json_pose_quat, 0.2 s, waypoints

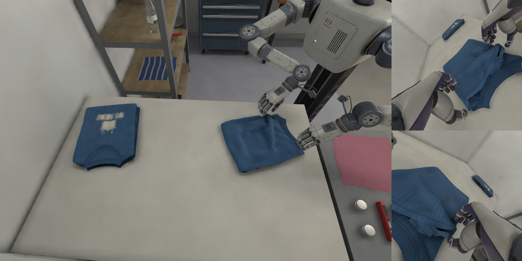R 464 74 861, 11 -1 -99, 99 -7 11, 44, tips 15 18 124, 21 76 126, 4 77 125, -12 77 121, -28 79 109. L 454 303 898, 7 1 -100, -90 43 -6, 57, tips 15 -11 124, 21 -83 126, 4 -83 125, -12 -83 121, -28 -85 109. Base. Camera 1064 439 1641, -24 -48 -84, -88 48 -2
{"right": {"position": [0.464, 0.074, 0.861], "rotation": [0.042, 0.731, 0.680, 0.039], "gripper": 0.044, "thumb": [0.015, 0.018, 0.124], "index": [0.021, 0.076, 0.126], "middle": [0.004, 0.077, 0.125], "ring": [-0.012, 0.077, 0.121], "little": [-0.028, 0.079, 0.109]}, "left": {"position": [0.454, 0.303, 0.898], "rotation": [0.030, -0.535, 0.844, -0.014], "gripper": 0.057, "thumb": [0.015, -0.011, 0.124], "index": [0.021, -0.083, 0.126], "middle": [0.004, -0.083, 0.125], "ring": [-0.012, -0.083, 0.121], "little": [-0.028, -0.085, 0.109]}, "base": [0.000, 0.000, 0.000]}

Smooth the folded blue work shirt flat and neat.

{"right": {"position": [0.464, 0.074, 0.846], "rotation": [0.061, 0.732, 0.675, 0.059], "gripper": 0.043, "thumb": [0.015, 0.017, 0.124], "ring": [-0.012, 0.076, 0.121]}, "left": {"thumb": [0.015, -0.010, 0.125], "index": [0.021, -0.082, 0.126], "ring": [-0.012, -0.084, 0.121], "little": [-0.027, -0.085, 0.110]}}
